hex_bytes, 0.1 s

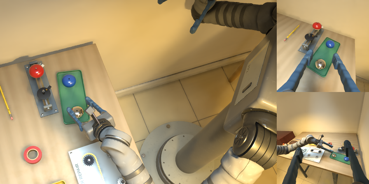R 277 924 676, -68 25 -69, -71 0 70, 124. L 1 1251 476, -47 57 67, 81 -1 58, 59. Camera 1369, 15 91 40, 99 -17 0

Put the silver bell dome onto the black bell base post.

8008008008008008000007FA8037FA80080080085E
